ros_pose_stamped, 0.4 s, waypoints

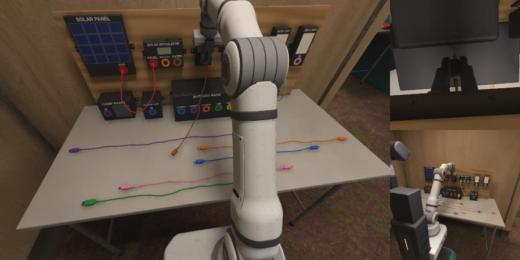R 717 -8 269, 32 0 -95, 0 -100 0, 13. Base. Head -8 44. Camera 5 138 550, 71 -10 -70, -14 -99 0
pose: {position: {x: 0.7167, y: -0.0079, z: 0.2687}, orientation: {x: 0.987, y: 0.001, z: 0.160, w: 0.001}}
gripper: {position: 0.0128}
base: {forward: 0.0000, left: 0.0000, turn_left: 0.000}
head: {pan: -0.141, tilt: 0.769}

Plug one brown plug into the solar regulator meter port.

pose: {position: {x: 0.7422, y: -0.0068, z: 0.2681}, orientation: {x: 0.987, y: 0.005, z: 0.159, w: 0.000}}
gripper: {position: 0.0000}
base: {forward: -0.0001, left: 0.0000, turn_left: 0.000}
